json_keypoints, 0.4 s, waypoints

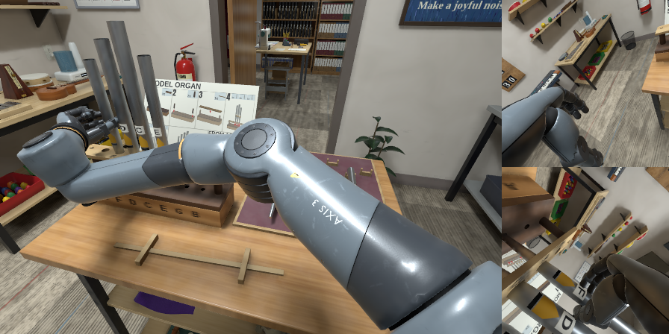R 790 40 247, 70 -72 -2, 72 70 -4, 30, tips 17 24 124, 26 70 124, 6 70 125, -13 41 64. L 458 442 288, 1 0 -100, -95 -31 -1, 68, tips 17 -4 124, 27 -89 125, 6 -89 125, -13 -40 66. Base. Head -25 33. Camera 131 -38 475, 76 -36 -54, -43 -90 0
{"right": {"points": [706.7, 125.9, 249.0, 772.4, 22.4, 248.0, 808.4, 57.4, 246.0], "thumb": [16.5, 23.5, 123.5], "index": [25.6, 70.2, 124.5], "middle": [5.6, 70.2, 124.6], "ring": [-13.2, 40.7, 64.2]}, "left": {"points": [456.6, 442.3, 407.6, 416.2, 428.5, 287.1, 499.8, 455.9, 288.0], "thumb": [16.9, -4.5, 123.6], "index": [27.4, -89.0, 124.8], "middle": [5.6, -89.1, 124.8], "ring": [-13.1, -40.2, 66.2]}, "base": [0.0, 0.0, 0.000], "head": [-0.441, 0.572]}

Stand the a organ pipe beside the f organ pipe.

{"right": {"points": [705.0, 128.5, 250.0, 770.7, 25.1, 248.2, 806.5, 60.0, 246.2], "thumb": [16.6, 23.7, 123.6], "index": [25.6, 70.7, 124.5], "middle": [5.6, 70.2, 124.7], "ring": [-13.2, 40.7, 66.4]}, "left": {"points": [457.0, 442.4, 407.4, 416.1, 428.4, 286.9, 500.5, 456.1, 287.9], "thumb": [16.2, -4.3, 123.5], "index": [27.8, -89.6, 124.8], "middle": [5.6, -88.6, 124.7], "ring": [-13.3, -40.3, 65.7]}, "base": [0.0, 0.0, 0.001], "head": [-0.438, 0.574]}
